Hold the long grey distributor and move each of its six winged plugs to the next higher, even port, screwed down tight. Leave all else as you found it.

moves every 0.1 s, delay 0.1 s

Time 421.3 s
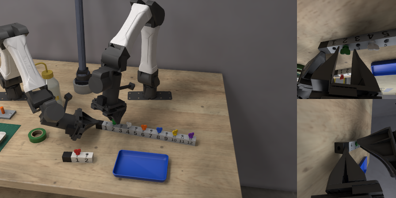C535 R454667463589541520539409513000 L468667458483596479584503445032

L500500500502430499500
L500500500502431500500
L499500500502431500500
L499501501501435499500
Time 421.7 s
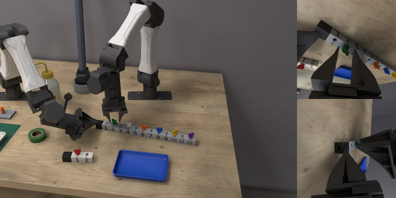C535 R454667463589541520539409513000 L468667458508597477590503543032

L499501500501456499500
hold
L500500500500495500500
hold
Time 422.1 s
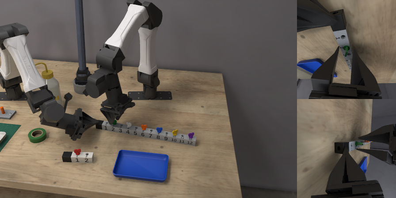C535 R454667463589541520539409513000 L468667458518597485559502581032

L501500500500500500468
L501499500500501500500
L500499501500507500500
L500500500499527500500
